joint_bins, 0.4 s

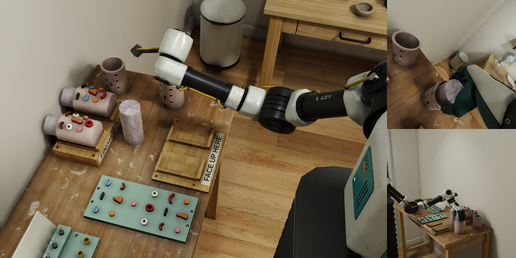R joints 31 25 72 -13 -88 63, 515 -520 133, 0 0 -100, 26 -97 0, 57, tips 15 11 124, 21 82 126, 4 83 126, -12 75 122, -28 77 109. Torso joints 418. Base. Camera 292 448 1107, 10 -62 -78, -99 -16 1

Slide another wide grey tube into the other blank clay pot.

128 128 129 128 127 128 191 128 123 128 128 134 128 128 133 128 128 139 128 128 139 127 128 128 128 128
